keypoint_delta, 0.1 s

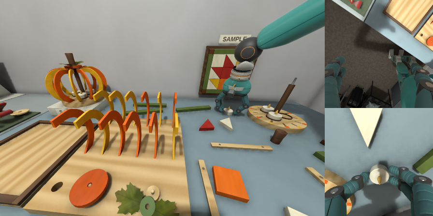R 292 235 415, 10 99 13, -78 0 62, 37, tips 0 -27 146, 12 27 147, -12 27 147. L -417 -82 -76, 0 100 0, 90 0 43, 126, tips 0 75 145, 12 -74 147, -12 -74 147. Base. Head -25 29. Camera 235, 0 48 88, 100 0 0

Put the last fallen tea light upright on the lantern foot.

R500500500492500506508500493t500504500i500496500m500496500 L500500500 B500500500
